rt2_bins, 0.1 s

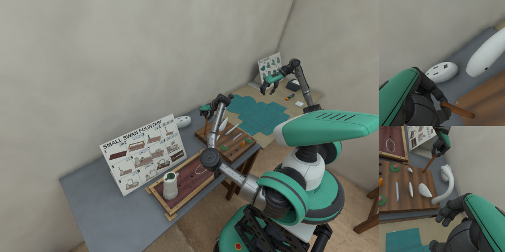R 459 -398 274, -1 0 -100, 65 76 -1, 31, tips 15 23 125, 23 69 125, 6 70 125, -10 40 66, -21 39 60. L 634 -29 153, -1 0 -100, -100 2 1, 0, tips 15 -36 124, 16 -56 125, 6 -44 69, -10 -40 61, -21 -40 55. Base. Camera 83 686 889, 52 -53 -67, -68 -73 4

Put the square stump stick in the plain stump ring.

0 128 128 128 128 128 128 172 128 128 128 128 128 128 128 128 128 128 128 128 128 128 128 128 128 138 128 128 128 255 128 128 128 128 128 128 128 128 128 128 128 128 128 128 128 128 128 128
